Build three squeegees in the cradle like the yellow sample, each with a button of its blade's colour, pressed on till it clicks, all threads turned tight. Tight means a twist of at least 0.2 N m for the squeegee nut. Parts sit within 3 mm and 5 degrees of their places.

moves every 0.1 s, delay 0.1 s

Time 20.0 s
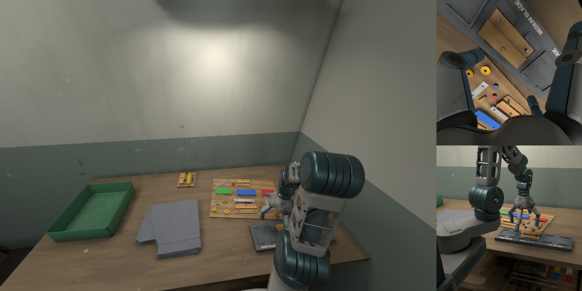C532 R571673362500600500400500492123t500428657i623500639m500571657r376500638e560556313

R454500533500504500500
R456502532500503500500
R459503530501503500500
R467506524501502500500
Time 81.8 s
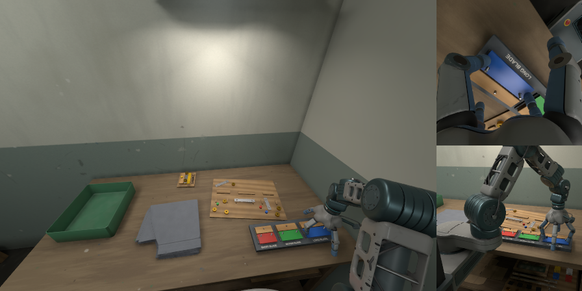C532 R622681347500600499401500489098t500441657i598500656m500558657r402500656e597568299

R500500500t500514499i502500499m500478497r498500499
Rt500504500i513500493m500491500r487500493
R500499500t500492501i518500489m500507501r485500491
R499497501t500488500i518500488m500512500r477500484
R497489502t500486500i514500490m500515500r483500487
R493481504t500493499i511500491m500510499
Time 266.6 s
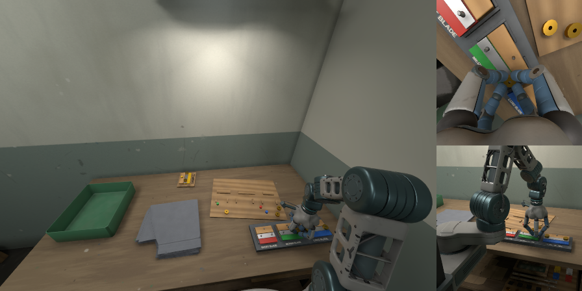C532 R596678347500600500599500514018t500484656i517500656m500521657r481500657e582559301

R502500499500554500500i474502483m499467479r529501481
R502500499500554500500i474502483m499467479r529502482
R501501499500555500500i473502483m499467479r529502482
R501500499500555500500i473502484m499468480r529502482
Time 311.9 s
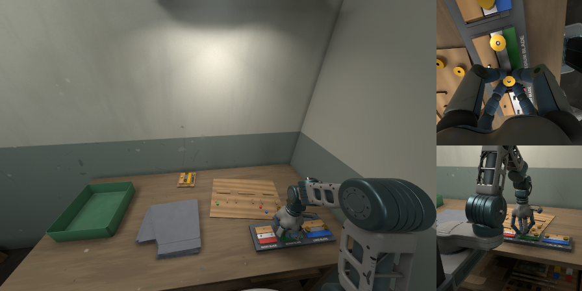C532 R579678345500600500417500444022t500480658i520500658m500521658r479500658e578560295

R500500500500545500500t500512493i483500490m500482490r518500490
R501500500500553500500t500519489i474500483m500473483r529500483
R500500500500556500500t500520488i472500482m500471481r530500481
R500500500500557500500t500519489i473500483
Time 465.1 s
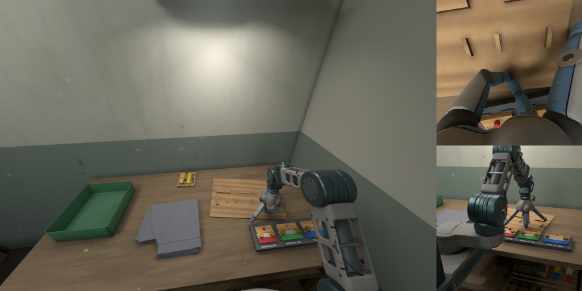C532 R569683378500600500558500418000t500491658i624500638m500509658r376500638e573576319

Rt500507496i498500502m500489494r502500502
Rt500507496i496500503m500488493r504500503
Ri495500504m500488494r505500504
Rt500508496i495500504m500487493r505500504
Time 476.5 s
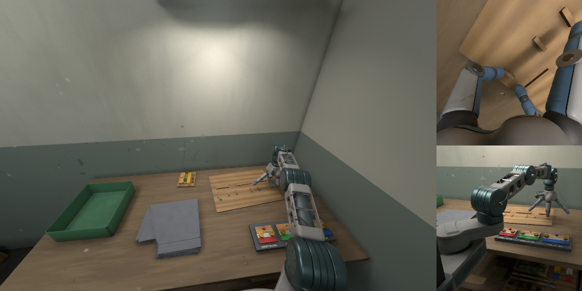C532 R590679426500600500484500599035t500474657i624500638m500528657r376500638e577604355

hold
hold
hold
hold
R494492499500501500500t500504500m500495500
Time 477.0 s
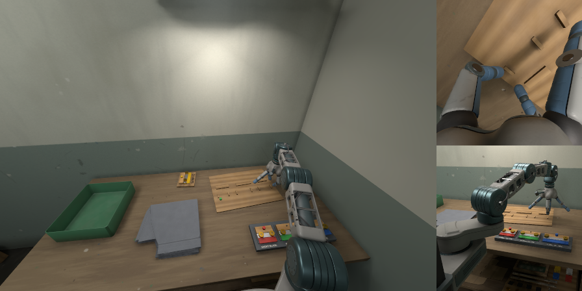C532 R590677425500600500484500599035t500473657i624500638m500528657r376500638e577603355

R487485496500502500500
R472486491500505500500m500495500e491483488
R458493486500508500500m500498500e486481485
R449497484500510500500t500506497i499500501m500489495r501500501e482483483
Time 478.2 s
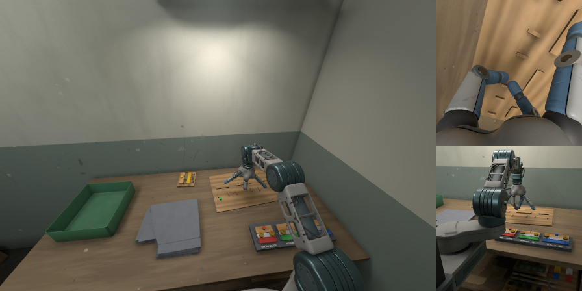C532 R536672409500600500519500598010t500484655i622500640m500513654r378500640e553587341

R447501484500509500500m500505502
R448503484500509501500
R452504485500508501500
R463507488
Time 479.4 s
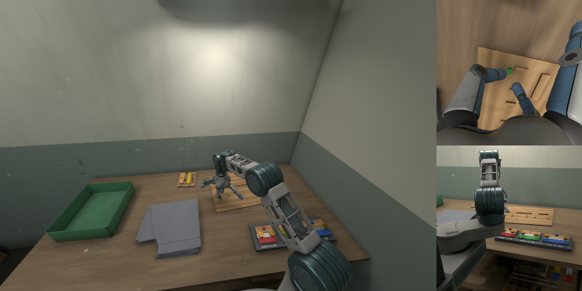C532 R504676399500600500535500594021t500480657i624500638m500521657r376500638e538588340

R500516500
R500514500
R500510500
R500508500
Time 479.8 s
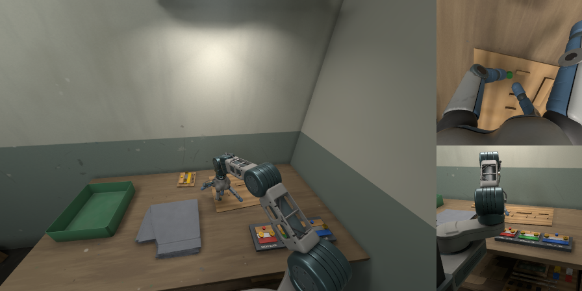C532 R504682400500600500535500594022t500480657i624500638m500521657r376500638e537590341

hold
hold
hold
Rt500504500m500495500
R500500500
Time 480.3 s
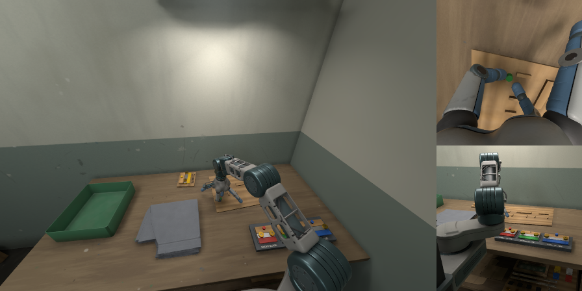C532 R504684400500600500535500594022t500480657i624500638m500521657r376500638e537590342

Rt500504500m500495500
Rt500504500m500495500
Rt500504500m500495500
Rt500504500m500495500
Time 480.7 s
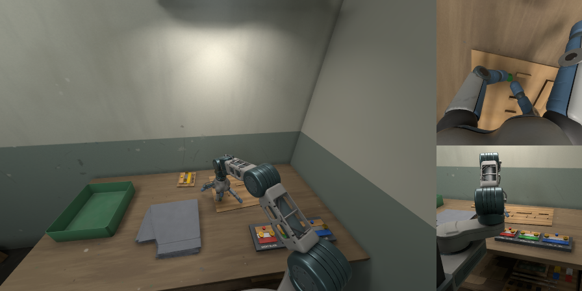C532 R504684400500600500535500594010t500485657i624500638m500514658r376500638e537590342

Rt500504500m500495500
Rt500504500m500495500
Rt500505500m500495500
Rt500505500m500500499
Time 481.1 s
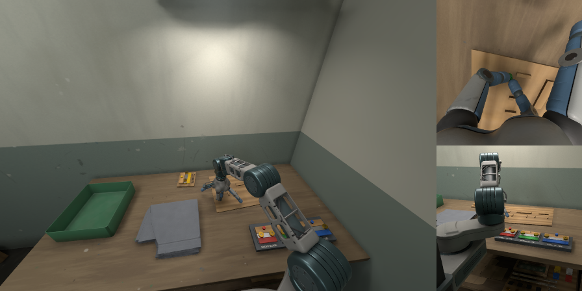C532 R504684400500600500535500594000t500490657i624500638m500509658r376500638e537590342

Rt500504498i499500501m500492496r501500501
Rt500512492i494500505m500479487r503500503
Rt500518487i493500506m500468478r506500505
Rt500520486i493500506m500468476r507500506
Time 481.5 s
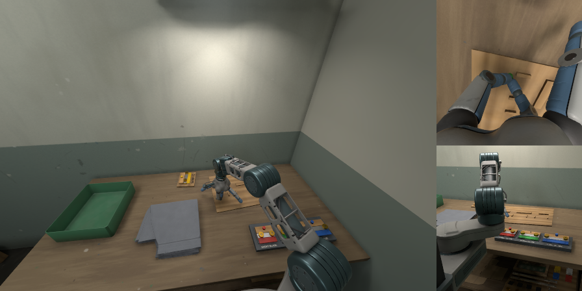C532 R504684400500600500535500594000t500493657i621500641m500507657r377500639e537590342

Ri493500505r507500505
Ri493500505m500468476r507500505
Ri493500505r507500505
Ri493500505r507500505
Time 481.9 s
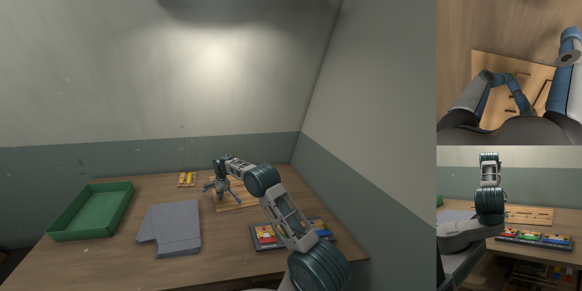C532 R504684400500600501535500594000t500493657i613500647m500507657r386500646e537590342

Ri493500505r507500505
R500501500i493500504r507500504
Ri494500503r507500504
Rr508500504
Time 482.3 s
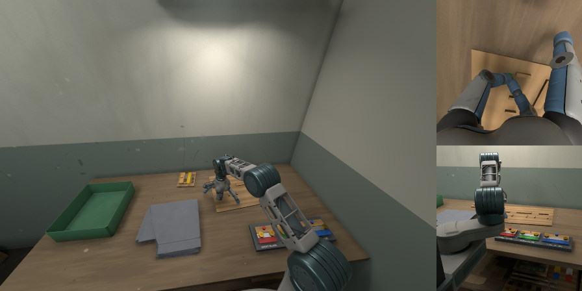C532 R504684400500600501535499594000t500493657i606500652m500507657r393500650e537590342

Ri496500502
Ri495500502r506500503
R500498500
R500493500
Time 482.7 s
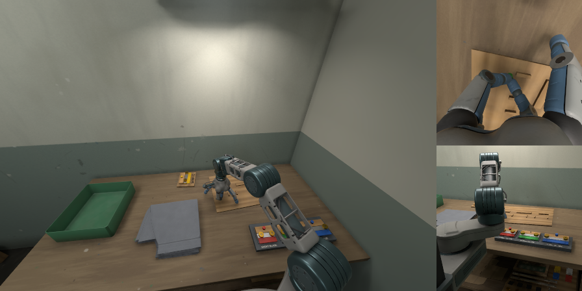C532 R504684400500600500535500594000t500493657i599500655m500507657r401500655e537590342

R500488500
R500487500
R500490500e502498497
R500495500e501502499
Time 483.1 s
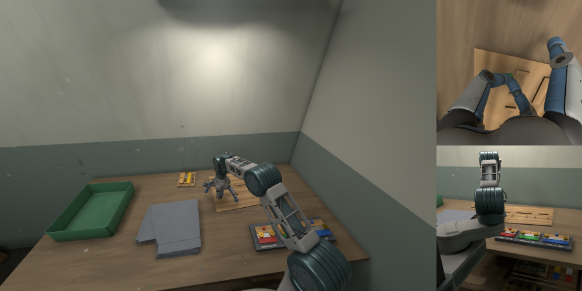C532 R504679400500600500535500594000t500493656i597500656m500507657r402500655e538588341

hold
hold
hold
R507498495499504500500
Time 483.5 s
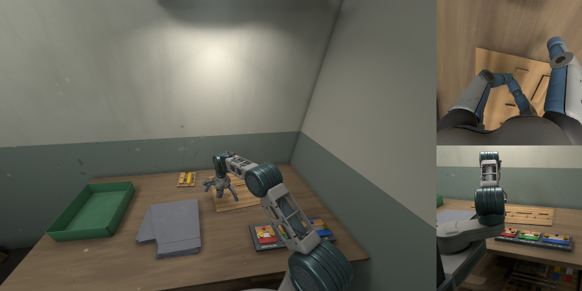C532 R504678400500600500535500594000t500493656i597500656m500507657r402500655e538589340

R517496490500508500500
R529497484500512500500
R538499480500515500500
R542500477500517500500
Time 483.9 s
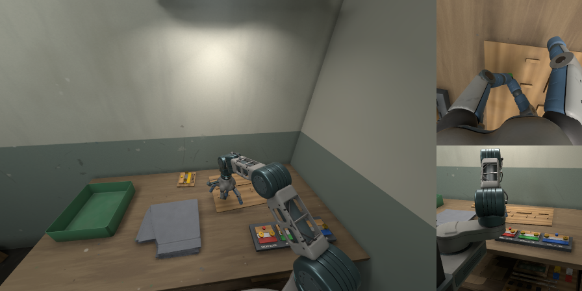C532 R515677393500600500550500587000t500493656i597500656m500507657r402500655e546584334

R544499476500518500500
R545499475499518500500
R545500475499518500500
R545499475500518500500e525489474
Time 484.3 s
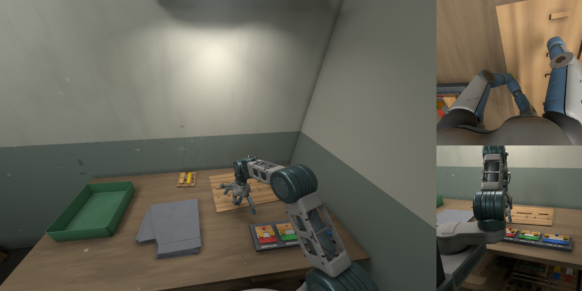C532 R534677383500600500571500570000t500493656i597500656m500507657r402500655e557577324

R544497476500518500500e525489472
R544493476499518500500e524488473
R545490476499518500500e523488474
R545488475499518500500
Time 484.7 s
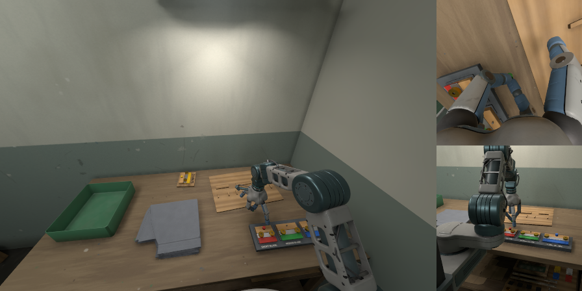C532 R553675372500600500587500549000t500493656i597500656m500507657r402500655e567572312

R545487475500519500500
R544489476500519500500
R544493476499518500500
R543498477499516500500
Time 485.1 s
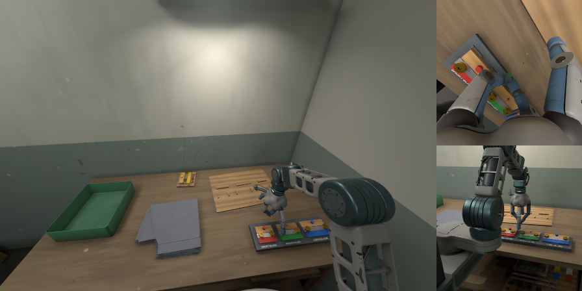C532 R572670362499600500597500523000t500493656i597500656m500507657r402500655e576567300

R539502479499513499500
R531505483500508499500
R522506488
R512504493
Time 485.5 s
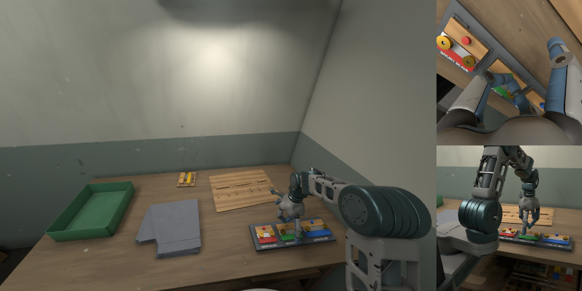C532 R585671355500600501599500510000t500493656i597500656m500507657r402500655e580566295

R504502498499500500500
hold
hold
hold
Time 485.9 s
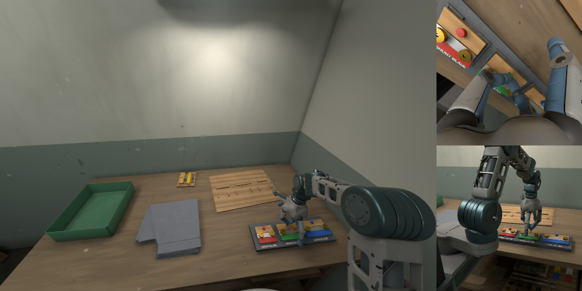C532 R587672353500600500599500510000t500493656i597500656m500507657r402500655e581566295

R499501499
R499503499
R500503500
R500503500
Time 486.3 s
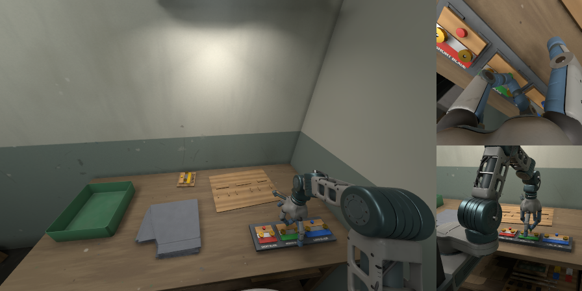C532 R587673353500600500599500510000t500493656i597500656m500507657r402500655e581566295

R500504500
R500505500
R500505500
R499505500
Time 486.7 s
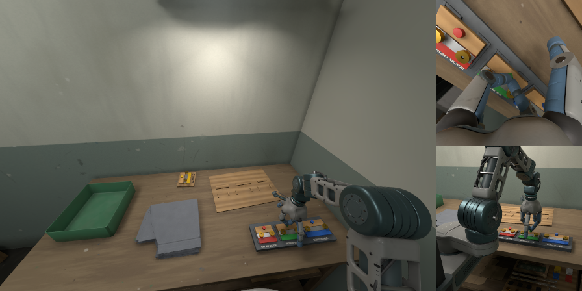C532 R587675353500600500599500510000t500493656i597500656m500507657r402500655e581566296

R499506500
R500508500
R500511500e500506503
R500514500e500507504
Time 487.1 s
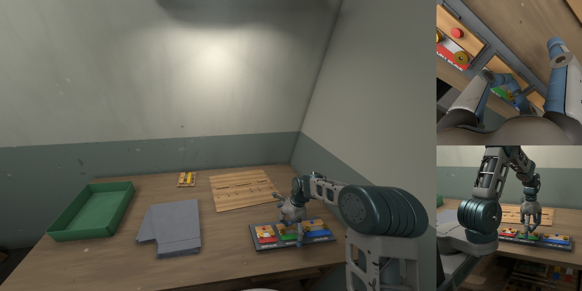C531 R587676354500600500599500510000t500492657i597500656m500507657r402500655e582567297

R499514500e500507504
R499513500
R499506500
R499500500
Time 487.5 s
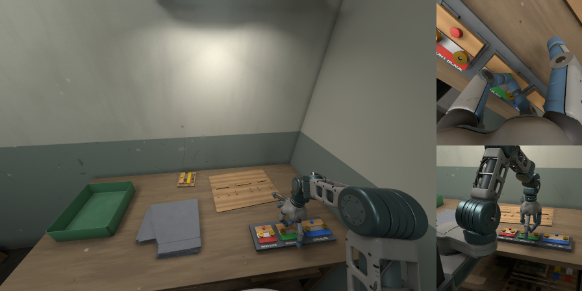C531 R587676354500600501599500510000t500492657i597500656m500507657r402500655e581568296

R499498499
R499496499
hold
hold
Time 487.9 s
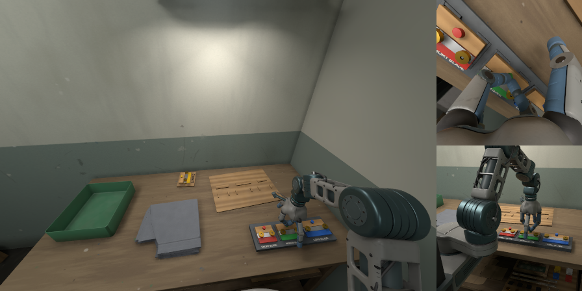C532 R586675353500600500599500510000t500492657i597500656m500507657r402500655e581567295

hold
R500501501t500520487m500469477
R500502501t500502497i507500497m500489491r493500497
Rt500467504i515500492m500529503r482500490
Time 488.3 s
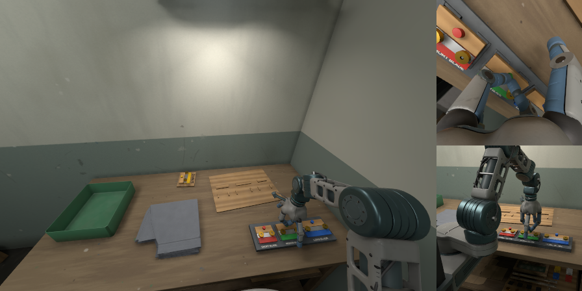C532 R587675353500600500599500510000t500492657i597500656m500507657r402500655e581567295

R500498500t500447503i520500488m500553503r479500487
R500490500500499500500t500445501i518500488m500560502r484500489
R500481500500497500500t500466497i514500489m500543498r489500491
R499475499500492500500t500485497r492500493
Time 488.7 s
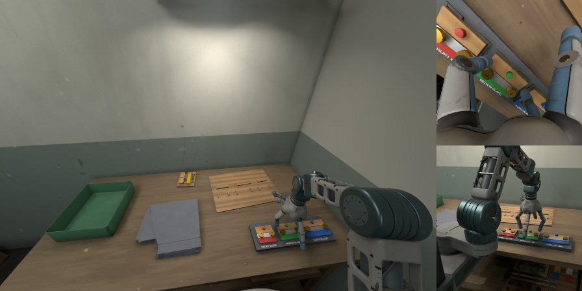C532 R587671353500600500599500512106t500436659i619500642m500561659r381500642e581566294

R498473498500487500500
R497472498500484500500i502500498
R495472498500483500500r499500499
R492474496500483500500
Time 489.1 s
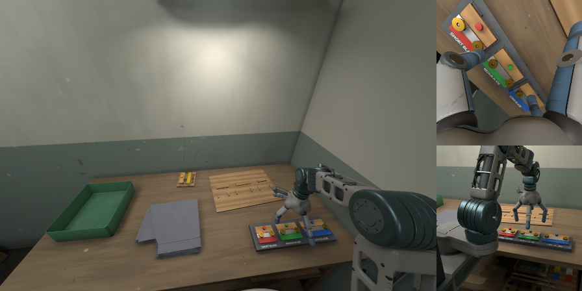C532 R585659353500600501594500534120t500430657i624500639m500569657r376500638e580562288

R488476494499484500500
R484479492499484500500
R482483490500484500500
R481489489500485500500
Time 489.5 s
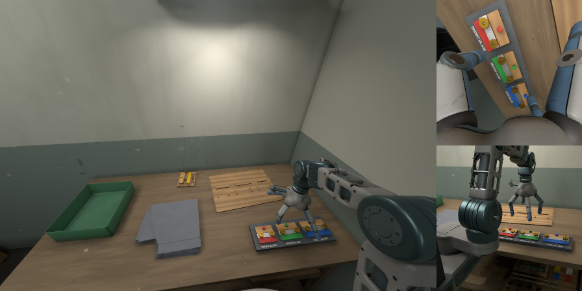C532 R580651350500600500585500553120t500430657i624500638m500569657r376500638e579559283

R483494490499488500500
R489498495499493500500
R496500499
hold
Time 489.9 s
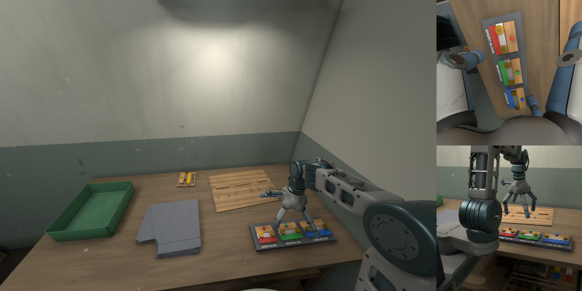C532 R574649347500600500576500565120t500430657i624500638m500569657r376500638e577558279

hold
hold
hold
hold
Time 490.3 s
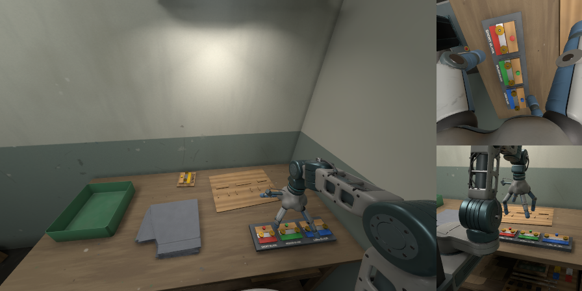C532 R574649347500600500576500565120t500430657i624500638m500569657r376500638e577558279

hold
hold
hold
hold
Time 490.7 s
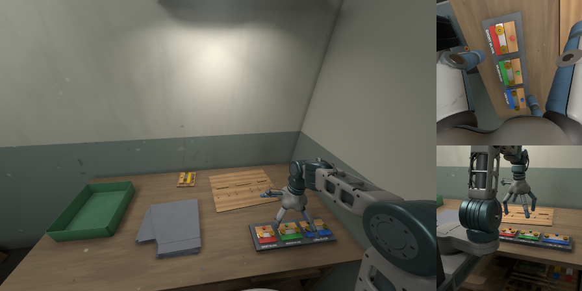C532 R574649347500600500576500565120t500430657i624500638m500569657r376500638e577558279

done
